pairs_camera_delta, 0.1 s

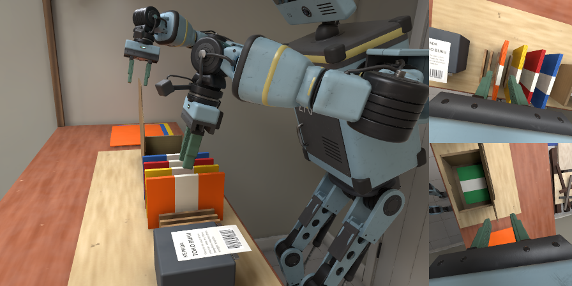R -255 -207 1056, -14 99 1, -94 -13 -31, 41. L -57 33 652, -27 94 22, -26 -29 92, 34. Base. Camera 385, 3 -96 -29

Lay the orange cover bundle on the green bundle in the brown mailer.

R: position x=+0 y=+0 z=+0 | L: position x=+0 y=+3 z=+1 rotation rx=-0.1 ry=+0.1 rz=+0.1 | base forward=+0 left=+0 turn_left=+0.0
